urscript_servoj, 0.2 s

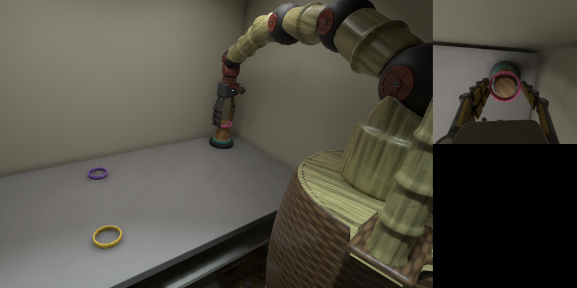R joints 26 70 13 35 0 61 -26, 774 -366 978, 0 0 -100, -1 -100 0, 78. Torso joints 432. Base. Camera -41 551 1432, 61 -67 -43, -69 -71 11
servoj([0.4604, 1.2287, 0.2252, 0.6150, 0.0073, 1.0641, -0.4524])
rq_move(105)
set_torso([0.432])
set_base([0.000, 0.000, 0.0000])

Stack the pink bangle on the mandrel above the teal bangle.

servoj([0.4611, 1.2754, 0.2203, 0.5888, 0.0075, 1.0460, -0.4533])
rq_move(119)
